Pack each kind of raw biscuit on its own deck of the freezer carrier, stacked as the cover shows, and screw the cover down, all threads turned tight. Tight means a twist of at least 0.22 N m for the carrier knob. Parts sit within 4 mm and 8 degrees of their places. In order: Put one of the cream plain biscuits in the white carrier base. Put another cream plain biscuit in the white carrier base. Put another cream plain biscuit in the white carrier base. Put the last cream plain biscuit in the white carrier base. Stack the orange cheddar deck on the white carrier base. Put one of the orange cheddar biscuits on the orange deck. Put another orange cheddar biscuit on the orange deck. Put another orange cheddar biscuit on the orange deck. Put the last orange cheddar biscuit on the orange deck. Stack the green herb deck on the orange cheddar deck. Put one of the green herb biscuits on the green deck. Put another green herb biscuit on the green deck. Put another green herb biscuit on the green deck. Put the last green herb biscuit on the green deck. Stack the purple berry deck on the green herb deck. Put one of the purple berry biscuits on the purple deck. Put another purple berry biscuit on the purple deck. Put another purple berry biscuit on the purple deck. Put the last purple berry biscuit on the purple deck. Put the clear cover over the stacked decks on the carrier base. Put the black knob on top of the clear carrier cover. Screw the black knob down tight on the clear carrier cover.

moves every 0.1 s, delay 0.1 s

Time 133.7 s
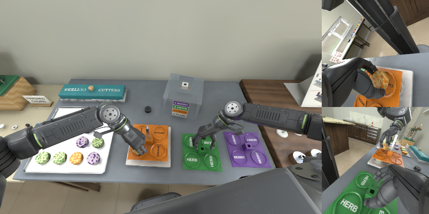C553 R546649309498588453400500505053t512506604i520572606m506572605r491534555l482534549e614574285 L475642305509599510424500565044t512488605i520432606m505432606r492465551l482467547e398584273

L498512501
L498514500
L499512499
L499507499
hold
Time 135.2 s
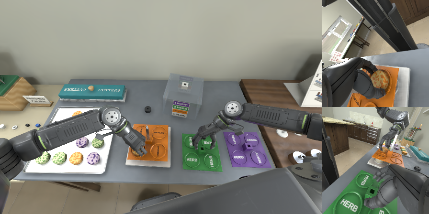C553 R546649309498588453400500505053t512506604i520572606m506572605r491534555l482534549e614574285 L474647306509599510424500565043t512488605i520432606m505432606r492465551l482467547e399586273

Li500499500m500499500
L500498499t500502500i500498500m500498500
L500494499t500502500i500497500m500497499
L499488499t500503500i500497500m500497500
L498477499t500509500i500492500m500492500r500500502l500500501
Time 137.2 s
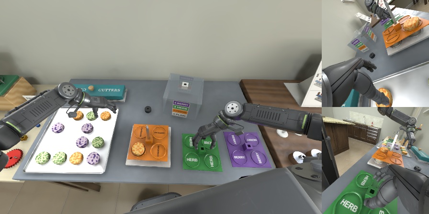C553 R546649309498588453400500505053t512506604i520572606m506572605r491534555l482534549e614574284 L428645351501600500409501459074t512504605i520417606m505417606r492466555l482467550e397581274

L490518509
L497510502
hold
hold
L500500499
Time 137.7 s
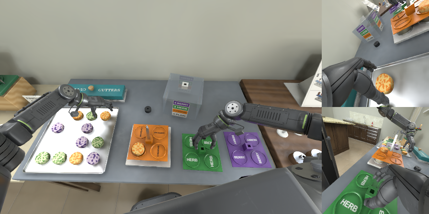C553 R546649309498588453400500505053t512506604i520572606m506572605r491534555l482534549e614574284 L424651354500600500413500451074t512504605i520417606m505417606r492466555l482467550e400583275

hold
hold
L500507498t501499500i500502500m500502500
L500514498t501497500i500504500m500504500
L500519498m500504500
L500519499t500497500i500503500m500504500
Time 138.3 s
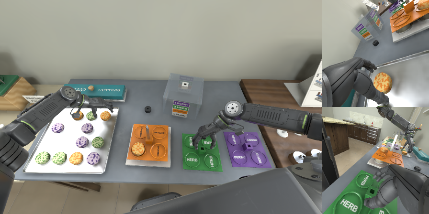C553 R546649309498588453400500505053t512506604i520572606m506572605r491534555l482534549e614574284 L424655354500600500413500451068t513501605i520421606m505420606r492466555l482467550e402585276

L501513499t500497500i500503500m500505500
L500506499i500503500m500505500
Lt500498500i500503500m500505500
Lt500498500i500503500m500505500
Li500503500m500505500
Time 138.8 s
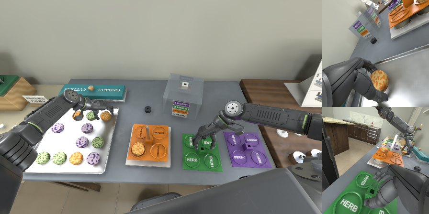C553 R546649309498588453400500505053t512506604i520572606m506572605r491534555l482534549e614574284 L424658354500600500413500451059t513498605i520425606m505427606r492466555l482467550e405586277

Lt500498500i500503500m500505500
Li500503500m500505500
Lt500498500i500503500m500505500
Li500503500m500505500
Lt500498500i500504500m500506500
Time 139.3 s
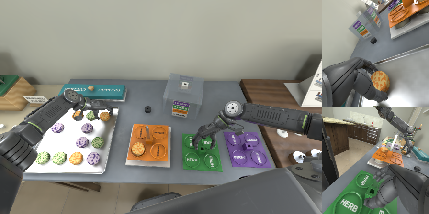C553 R546649309498588453400500505053t512506604i520572606m506572605r491534555l482534549e614574284 L424658354500600500413500451051t513496605i520430606m505434606r492466555l482467550e405586277

Lt500503500m500500499
Li500504499
Li500505499
Lt500502500i500505500
Lt500503499i500505500
hold
Li500505500
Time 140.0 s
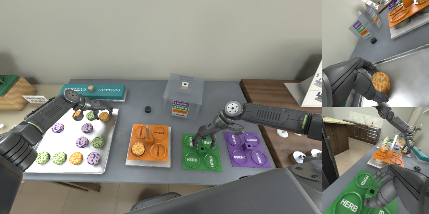C553 R546649309498588453400500505053t512506604i520572606m506572605r491534555l482534549e614574284 L424658354500600500413500451053t513500605i520437605m505434605r492466555l482467550e405586277

Li500505500
L500497498i500502500
L501485498t500492501m500502500r500500499
L503471497r500500498l501500498
L517459492501504500500t500492501r500500497e478481492
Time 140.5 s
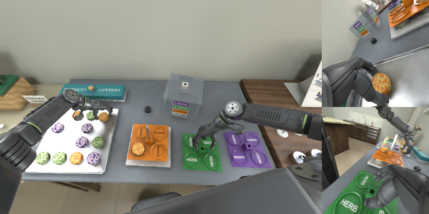C553 R546649309498588453400500505053t512506604i520572606m506572605r491534555l482534549e614574284 L424656354500600500413500451051t513500604i520439605m505434605r492466555l482467550e402585275

L533456485500508500500t500495500i500504499m500501500e479479493
L551464478500512499500r500500498l500499498e486484496
L562475473500515499500m500501500
L568484471500517499500t501496500r499499499
L570488470499518500500
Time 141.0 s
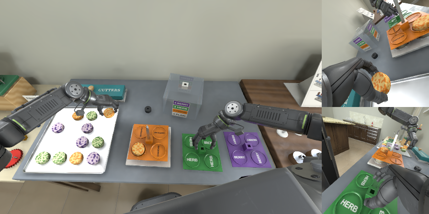C553 R546649309498588453400500505053t512506604i520572606m506572605r491534555l482534549e614574285 L442641347500600501407500464048t512498604i520439605m505436605r492466552l482466547e396579274

L570489470499519500500
L571490470500519499500e520500518
L570490470500519499500t501495500i499505499m500501500r500500499
L570490470500518499500
L569493471500517499500
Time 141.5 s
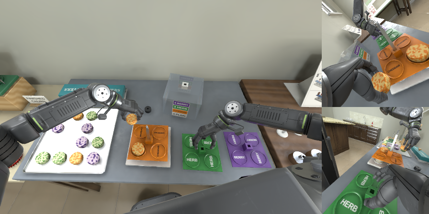C553 R546649309498588453400500505053t512506604i520572606m506572605r491534555l482534549e614574284 L473637335500600501400500491047t513497604i520439605m505437605r491466551l482466546e404579281

L566498472500515500500
L551509478500511500500
L532519485e524511508
L515519492500503499500e514509503
hold
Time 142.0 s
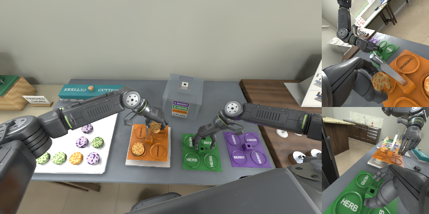C553 R546649309498588453400500505053t512506604i520572606m506572605r491534555l482534549e614574284 L496640326499600500400499509046t513497604i520440605m505437605r491466551l482466546e415583286

L500503498
hold
hold
L502506498
L505513498
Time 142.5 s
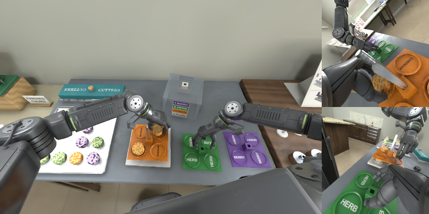C553 R546649309498588453400500505053t512506604i520572606m506572605r491534555l482534549e614574284 L497642326500600500400500510045t513497604i520440605m505437605r491466551l482466546e416583286

L505515498t501495501i499505500m500502500
L502513499
L500507499
hold
hold
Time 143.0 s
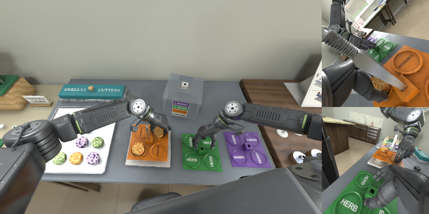C553 R546649309498588453400500505053t512506604i520572606m506572605r491534555l482534549e614574285 L498647326500600500400500510044t513496605i520441606m505439605r491466551l482466546e418586286

Lt500496500i500503499
L500499499t500499500i500501500
L499498499t500501500i500499500m500499500
L499497499t500502500i500498500m500498500
L499494499t500502500i500498500m500497500
L499488499t500503500i500497500m500497500
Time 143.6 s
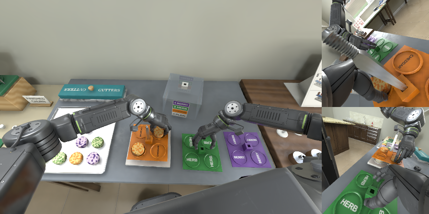C553 R546649309498588453400500505053t512506604i520572606m506572605r491534555l482534549e614574284 L498647326500600500400500510047t513498605i520439606m505438605r491466551l482466546e418586286

L498477499t500505500i500493500m500493500r500500501l500500501
L493468500500499500500t500510499i500483500m500483501r500500502
L476468505500494500500t500510499i500481500m500483501
L457473510500488500500t500506499m500487500r500500502l500500501e465482489
L440486514499482500500t499500500r500500502l500500501e459486481
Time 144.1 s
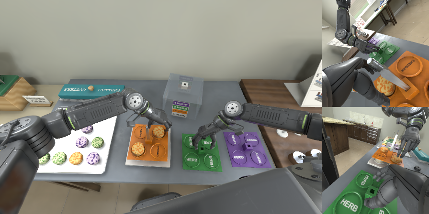C553 R546649309498588453400500505053t512506604i520572606m506572605r491534555l482534549e614574284 L494636327500600501400500506076t513509604i520421606m505421606r491466553l482466547e410580285

L433497516499479500500t500497501l500500501e459491475
L430505517500476500500t500496501r500500502l500500501e462495472
L430507517500475500500t500496501
L430507517500473500500t500497500
L429507517500472500500
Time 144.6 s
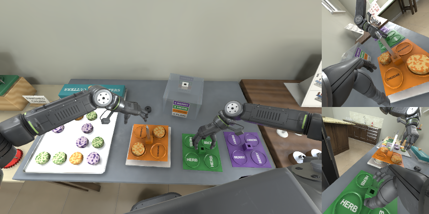C553 R546649309498588453400500505053t512506604i520572606m506572605r491534555l482534549e614574284 L465636334500600500404500472075t513505605i520418606m505418605r491466555l481466549e394577273

L429508517500472500500
L429508517500472500500
L429508517500471501500e484494481
L430507517500471501500e487493485
L430507517501472501500
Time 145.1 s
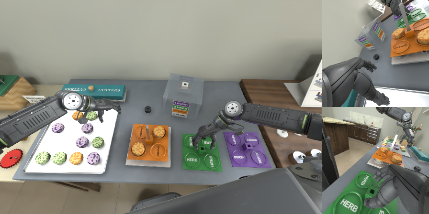C553 R546649309498588453400500505053t512506604i520572606m506572605r491534555l482534549e614574285 L434639342501600500425500434074t513504604i520418606m505417605r491466555l481466549e386575262

L430507517501473501500
L431507517500474500500
L431508518500475500500
L433510517500477501500
L437513516501480501500
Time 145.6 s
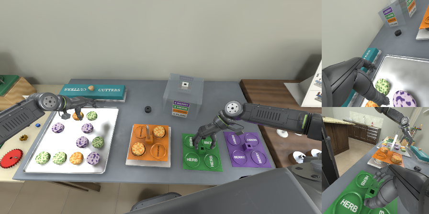C553 R546649309498588453400500505053t512506604i520572606m506572605r491534555l482534549e614574285 L403643350501600499457500410074t513504604i520418606m505417605r491466555l481466549e384576260

L452519512501485501500
L469523507500491501500
L485518503500496501500
hold
hold
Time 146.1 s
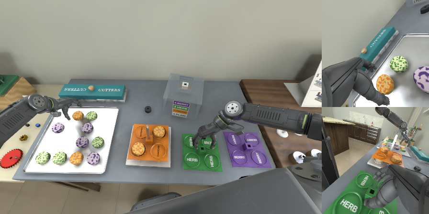C553 R546649309498588453400500505053t512506604i520572606m506572605r491534555l482534549e615574284 L387651354501600500473500404074t513504604i520418606m505417605r491466555l481466549e389580264

hold
hold
hold
L501499500
L502499500
hold
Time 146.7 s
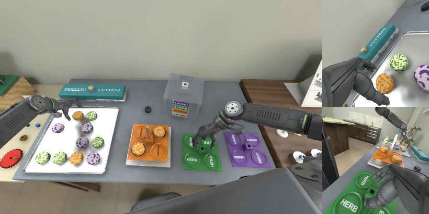C553 R546649309498588453400500505053t512506604i520572606m506572605r491534555l482534549e614574285 L387651355500600500473500404074t513504604i520418606m505417605r491466555l481466549e389580264

hold
hold
hold
L500506499t500494500i500503500m500505500l501501501
L500514499
L500519498i500503499m500505500
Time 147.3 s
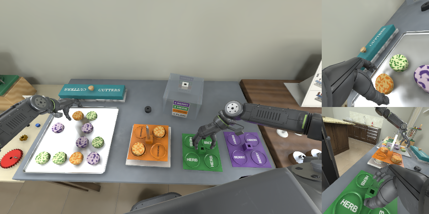C553 R546649309498588453400500505053t512506604i520572606m506572605r491534555l482534549e614574285 L387653355500600500473500404067t513500605i520420606m505421605r491466555l482467550e390582265

L500519498t500495500i500503499m500505500
L500513498t500495500i500504500m500505500
Lt500495500i500506500m500505500
Lt500495500i500506500m500505500
Lt500495500i500505500m500505500
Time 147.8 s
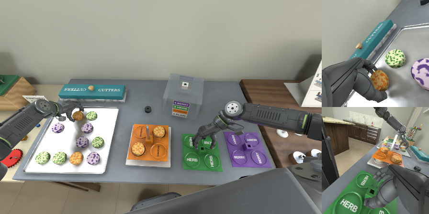C553 R546649309498588453400500505053t512506604i520572606m506572605r491534555l482534549e614574284 L387658355500600500473500404054t513493604i520427605m505428605r492466556l482467550e393585266

Lt500495500i500505500m500505500
Lt500496500i500505500m500505500
Lt500501500i500505500m500499500
Lt500496500i500501500m500501500r500500499
Lt500494500r500500498l500500498
Lt500493500m500502500
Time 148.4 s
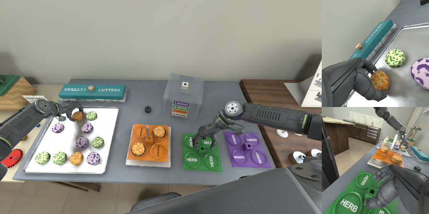C553 R546649309498588453400500505053t512506604i520572606m506572605r491534555l482534549e614574285 L387658354500600500473500404048t513491605i520430605m505431605r492466555l482467549e393585266

L500497499i500502500m500503500r500500497e500496502
L501484499t500496500i500503500l500499498e492488498
L505469498m500503499
L521458493r500499498
L538456486500502500500
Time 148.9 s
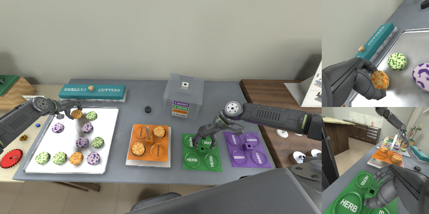C553 R546649309498588453400500505053t512506604i520572606m506572605r491534555l482534549e614574284 L389650354500600500473500404047t513490605i520431605m505431605r492466552l482466546e388579263

L556466480500503500500
L566477477500504499500
L572486476500504499500t501495500
L574490476500504499500
L574492475500505499500
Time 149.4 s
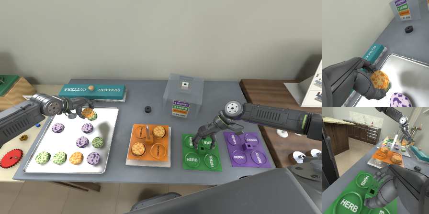C553 R546649309498588453400500505053t512506604i520572606m506572605r491534555l482534549e614574285 L416640345499600500468500405046t513490605i520431605m505432605r492465551l482466546e382573257

L574491475500505499500e506506507
L574491475500505499500e510508512
L574491475500505499500e514510517
L573491476500505499500
L572492476500504499500
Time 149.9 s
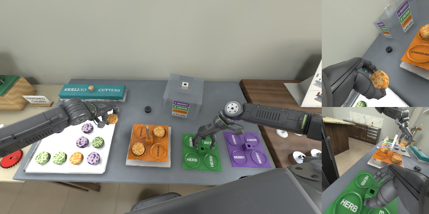C553 R546649309498588453400500505053t512506604i520572606m506572605r491534555l482534549e614574285 L449637335500600500461500408045t513489605i520431605m505432605r492465551l482466546e386577262

L571495476500504500500
L568500477500504500500
L552511482
L533521488
L515519493500501499500e511511504
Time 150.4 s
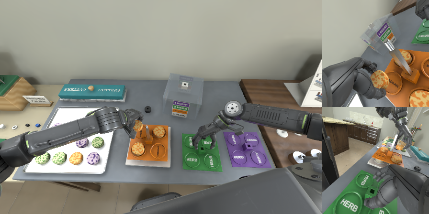C553 R546649309498588453400500505053t512506604i520572606m506572605r491534555l482534549e614574285 L474639327499600500457500410045t513489605i520431605m505432605r492465551l482466546e397586271

hold
hold
hold
hold
Lt499496499i500503500m500503500
hold
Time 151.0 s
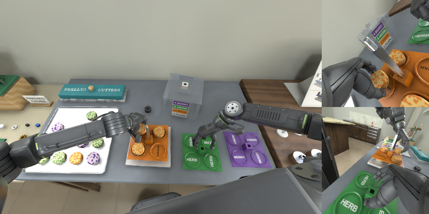C553 R546649309498588453400500505053t512506604i520572606m506572605r491534555l482534549e614574285 L476641327500600500457500410045t513488605i520431605m505432605r492465551l482466546e398587271

L498500499
hold
hold
hold
L499506498
L498512498
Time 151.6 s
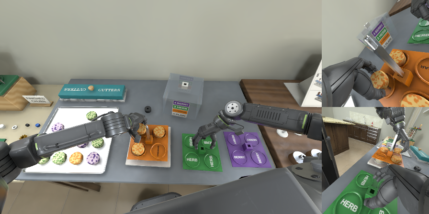C553 R546649309498588453400500505053t512506604i520572606m506572605r491534555l482534549e614574285 L476642327500600500457500410044t512489604i520432605m505433605r492465551l482466546e398587271

L499514498
L499512498
hold
hold
Lt501496500i499502500
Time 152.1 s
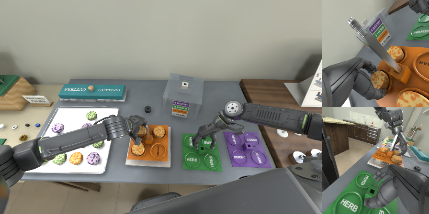C553 R546649309498588453400500505053t512506604i520572606m506572605r491534555l482534549e614574285 L475647326500600500457500410044t512488604i520432605m505433605r492465551l482466546e399590270

hold
hold
Lt500498500i500501500m500501500
L499498499t499500500i501500500m500499500
Lt499501500i501499500
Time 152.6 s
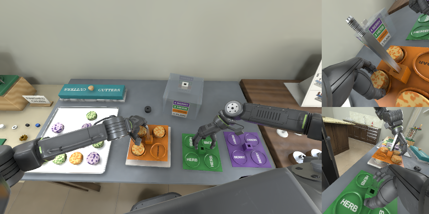C553 R546649309498588453400500505053t512506604i520572606m506572605r491534555l482534549e614574285 L475647326500600500457500410044t513489604i519432605m505433605r492465551l482466546e399589270

L499497499t500502500i500498500m500498500
L500494499t500503500i500497500m500497500
L500488499t500503500i500497500m500497500
L498478499t500508500i500492500m500492500r500500502l500500501
L493469497t500513500i500488500m500488500r500501502
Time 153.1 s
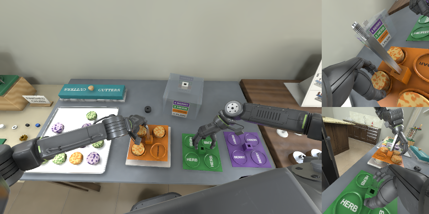C553 R546649309498588453400500505053t512506604i520572606m506572605r491534555l482534549e614574285 L475644327500600500457501410051t512492604i520429605m505429605r492465551l482466546e398588270

L477469490500503501500t500511500r500501504
L459476482501506502500l500500501
L444489476502509503500l500500501e457472461
L437500473502511503500r500500501l500500501e458471453
L435508472502512503500l501501502e462471449
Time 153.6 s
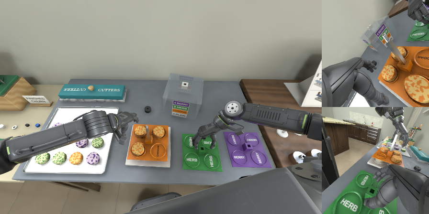C553 R546649309498588453400500505053t512506604i520572606m506572605r491534555l482534549e614574285 L461634321498600502450501413074t512504604i520417606m505418605r492466555l482466548e384578258

L434511473502512503500
L435512473502513503500
L435512473502513504500
L435512473502513504500
L435512473502512503500
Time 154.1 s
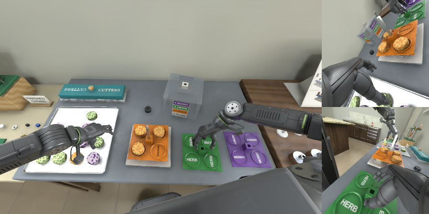C553 R546649309498588453400500505053t512506604i520572606m506572605r491534555l482534549e614574285 L433639309494600506434501425074t512504604i520417606m505418605r492466555l482467550e373566236

L436514473502511503500
L440517475503509503500
L454521481502507503500
L470524488501505502500
L486518494
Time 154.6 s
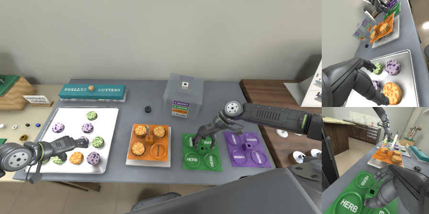C553 R546649309498588453400500505053t512506604i520572606m506572605r491534555l482534549e614574285 L408647299491599511424500435074t512504604i520417606m505418605r492466555l482467550e371561224

L495510497
hold
hold
hold
hold
hold
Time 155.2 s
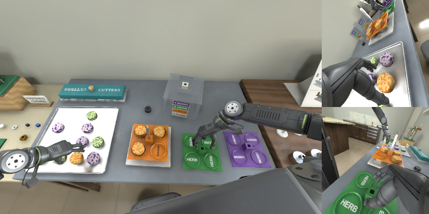C553 R546649309498588453400500505053t512506604i520572606m506572605r491534555l482534549e614574285 L405651298491599511423500436074t512504604i520417606m505418605r492466555l482467550e372562224

hold
L502499500
hold
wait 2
L500507499t500497500i500502500m500503500
L500515499t500495500i500504500m500505500
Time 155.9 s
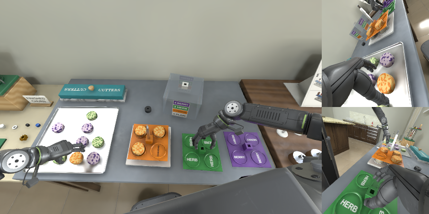C553 R546649309498588453400500505053t512506604i520572606m506572605r491534555l482534549e614574285 L406651298491599511423500436073t512504605i520418606m505418605r492466555l482467550e371562225

L500520499i500504500m500505500
L500519499t500495500i500504500m500505500
L500513499t500495500i500504500m500505500
Lt500495500i500504500m500505500
Lt500495500i500504500m500505500
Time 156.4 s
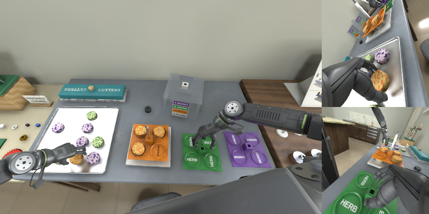C553 R546649309498588453400500505053t512506604i520572606m506572605r491534555l482534549e614574285 L406658298491599511423500436058t512496605i520425606m505426605r492466555l482467550e372566228

Lt500496500i500504500m500505500
Lt500496500i500504500m500505500
Lt500496500i500504500m500505500
Lt500501500i500504500m501500500
Li500505500m500499500
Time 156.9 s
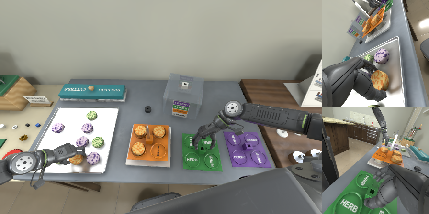C553 R546649309498588453400500505053t512506604i520572606m506572605r491534555l482534549e614574285 L406658298491599511423500436050t513492605i520430606m505431605r492466555l482467550e372566228

hold
Lt500498500i500500499m500501500
Lt501493500m500503500r500500499l500500499
Lr500500498l500500498
L500497499t500495500i500502501m500503500
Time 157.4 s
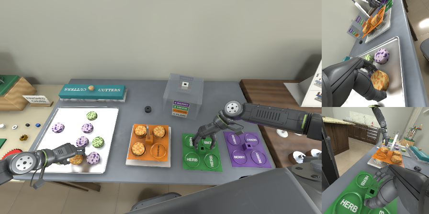C553 R546649309498588453400500505053t512506604i520572606m506572605r491534555l482534549e614574285 L406658298491599511423500436048t513491605i520430605m505431606r492466555l482467549e372566228

L501484499i500504501r500500498l500500498
L506469499500501500500m500504499r500500498
L522459496500504500500t500496500l500499499
L540457494500508500500r500499498e498486495
L558467492500513500500e499493508
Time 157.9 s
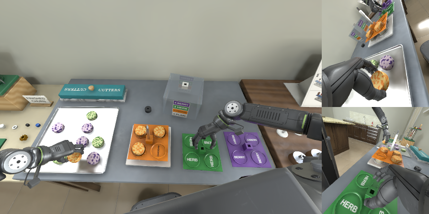C553 R546649309498588453400500505053t512506604i520572606m506572605r491534555l482534549e614574285 L412646298491599511420500440047t513492605i520432606m505432605r492466552l482466547e371561224

L569479491500515499500
L575487490500517499500
L576490490500517499500
L577491489500517499500
L576492489500516499500
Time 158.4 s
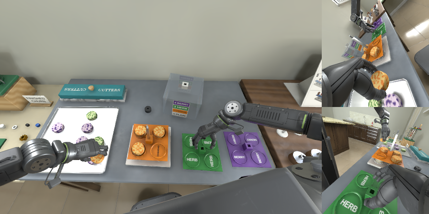C553 R546649309498588453400500505053t512506604i520572606m506572605r491534555l482534549e614574285 L443639294494599512408499461046t513491605i520433606m505433605r492466551l482466547e373565237

L577491492500514499500
L576492497500511500500
L575491506
L574492514e546527563
L571494523501501499500
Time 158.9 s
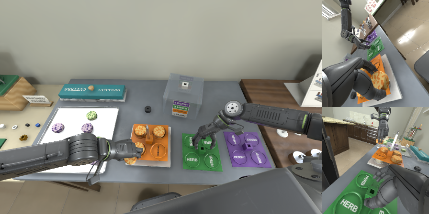C553 R546649309498588453400500505053t512506604i520572606m506572605r491534555l482534549e614574285 L476636295496599513403499475046t513491605i520433606m505433605r492466551l482466547e386578262

L565500528t500495499i500503499m500503500
L549511524
L530521515
L513519507
hold
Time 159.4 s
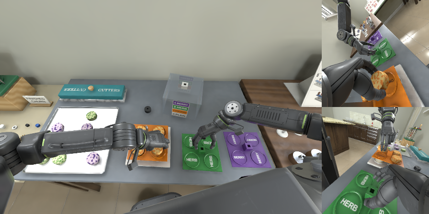C553 R546649309498588453400500505053t512506604i520572606m506572605r491534555l482534549e614574284 L496641304496599513403500475044t513490604i520434605m505434605r492466551l482466547e403586276

L499504500
hold
hold
hold
hold
L498499499
